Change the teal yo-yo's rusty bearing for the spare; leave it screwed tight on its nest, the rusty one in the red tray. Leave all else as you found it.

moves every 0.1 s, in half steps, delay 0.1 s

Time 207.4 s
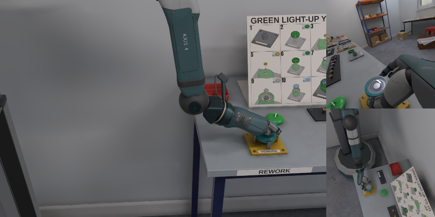C532 R567643448560559554567500426033t514514624i515579625m506545563e494529440

R502498500498498502500t500499500i500501500
R502498500493496507500t500497500i500503500
R506496503475484523500t500495500i500505500
R510492503457470539500t500493500i500507500m500499505
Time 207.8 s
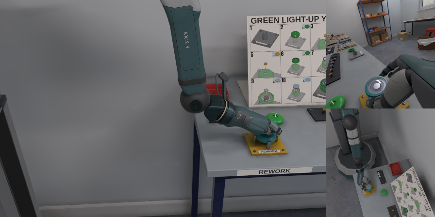C532 R567643448555565552569500428037t514512624i515582625m506545563e495524440

R509492505448458542500t500495500i500504500m500498507
R507492505447448538500t501498500m500498508
R507494507446442530500m500500506
R507494507447436522500m500501504
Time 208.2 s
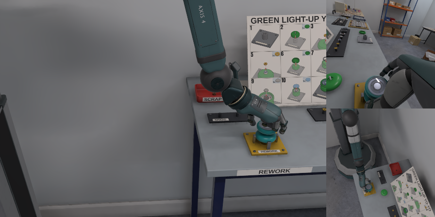C532 R568642448517593533590499456043t515506624i515587625m506543571e498513441

R505496509448434514500
R503498510451432508500
R501500510450432500500
R499500510451430492500
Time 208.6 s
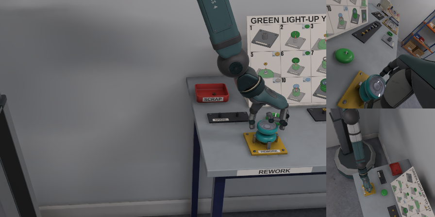C532 R568642449500600503600500498044t515506624i515587625m506544574e498512443

R495502509449432486500
R493504509448434479500
R489506507449440472500
R489506505448444463500
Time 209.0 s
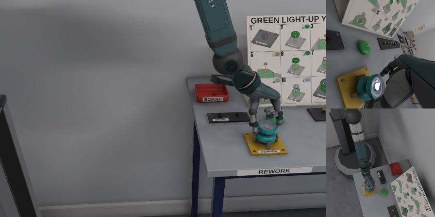C532 R568642449523591465584499554044t515507624i515587625m506544574e498513447

R490508503449452453500
R490510503454462452500
R494506501472478468500
hold
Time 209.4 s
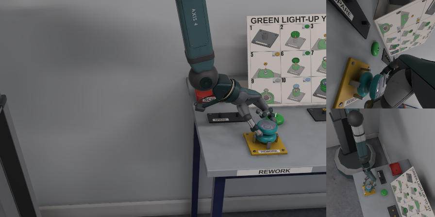C532 R567643450561562451562500578044t515507624i515587625m506544574e495523449

hold
R498500500500500500500
hold
R500500500t500505500i500495500
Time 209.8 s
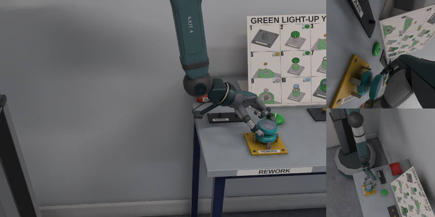C532 R567643450563559451561500579044t515507624i515587625m506544574e495523449

R500500500502500502500
R500500500501502504500t500505500i500495500
R502498500503502504500t500504500i500495500
R500498498503502504500t500504500i500495500
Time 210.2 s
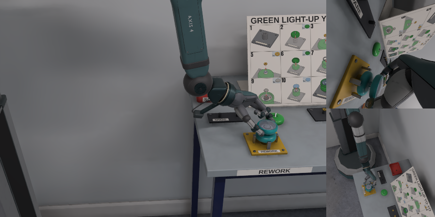C532 R567643450562561451562500579036t515511624i515582625m506544574e496522449

R500500498503502504500t500499500i500499500
R500500500504502502500t500503500i500495500
R502498500504502502500t500508499i501490499m500500497
R502498498507506509500t501513499i502486498
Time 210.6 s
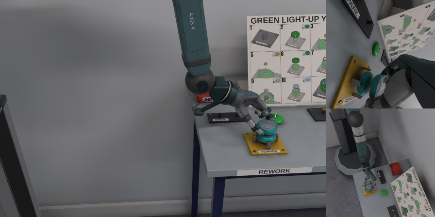C532 R567643450560564451563500577035t515512624i515580626m506544574e496521449

R507496495531524530500m500500497
R511492495554550549500t501514498i501486498m500500497
R513492492566566551500m500500497
R511494491568578541500m500500497
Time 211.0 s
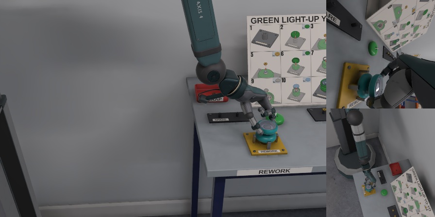C532 R568642450536584459577498564033t514513624i516579625m506544570e497514448

R507494489567586526500t502513499m500500497
R503498488565588514500
R499500488566590500500m500500497
R496502487568588490500
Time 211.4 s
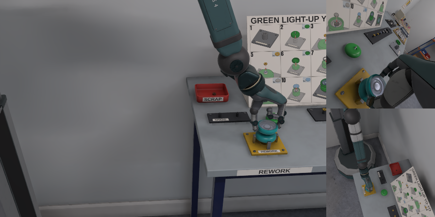C532 R568642449501600504600499497033t514513624i515579625m506544566e498512443

R493504489569584478500
R489506491571576466500m500501498
R489510493570566452500
R487512494567552444500
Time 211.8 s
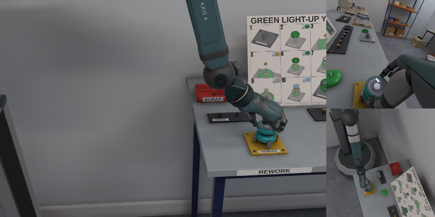C532 R568642448534583544580499440033t514513624i515579625m506545563e496520440

R490506497541528461500
R496502498514510486500
R500500500502502496500
hold
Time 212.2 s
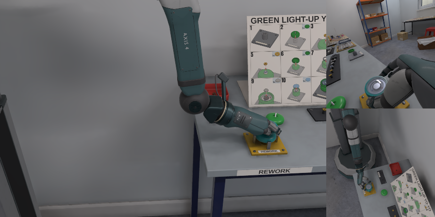C532 R567643448559560554567500426033t515514624i515579625m506545563e494528440

Rt502510499i501489499
R500500500498500502500t501503500i500496500
Rt500499500i500501500
R500498500498498502500t500497500i500503500
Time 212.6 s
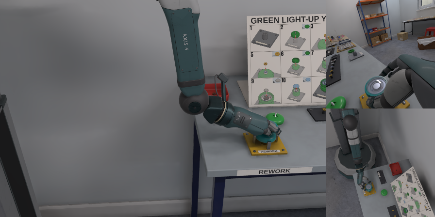C532 R567643448559560554567500426034t515514624i515580625m506545563e494528440

R502498500493496507500t500495500i500505500
R506496503475484523500t500493500i500507500m500499505
R510492503457470539500t500496500i500505500m500499506
R509492505448458542500i500502500m500500506
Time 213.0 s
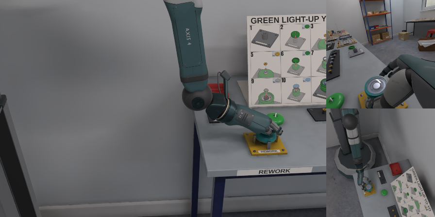C532 R568643448551569551571499430041t514508624i515585625m506545564e495524440

R509492505447448538500t501500500m500500506
R509494507446442530500m500500505
R507496507447436522500m500499504
R505496509448434514500m500500502
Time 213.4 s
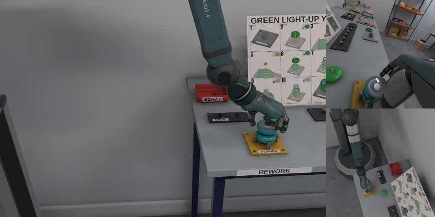C532 R568642449513595529592499461044t515507624i515587625m506544572e498513441

R503496510449432506500
R499500510450430500500
R497502510450430494500
R495502509449432486500
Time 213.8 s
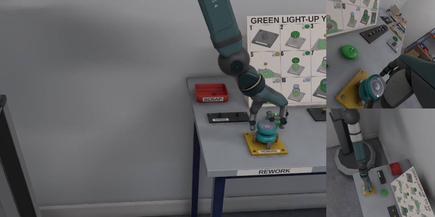C532 R568642449502600493599499512044t515507624i515587625m506544574e498512444

R493504509450436480500
R491504507449440472500
R489506505448444463500
R490508503449452453500
